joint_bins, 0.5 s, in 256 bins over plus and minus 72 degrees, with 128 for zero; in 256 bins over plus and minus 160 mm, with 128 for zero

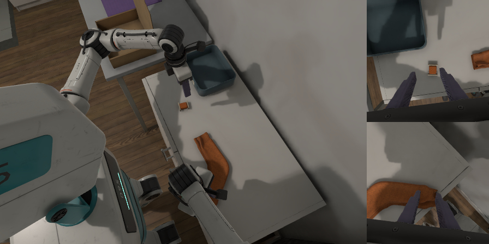R joints 109 21 -104 125 -88 89 -28, 353 -98 61, 21 -21 -95, -77 -64 -2, 38. L joints 86 62 -68 107 90 -104 44, 450 319 126, 10 0 -99, -1 -100 0, 60. Torso joints 268. Base. Camera 280 -148 855, 13 41 -90, 91 -40 -5

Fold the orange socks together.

124 126 121 125 121 123 128 76 128 128 128 128 128 128 128 120 128 128 128 128
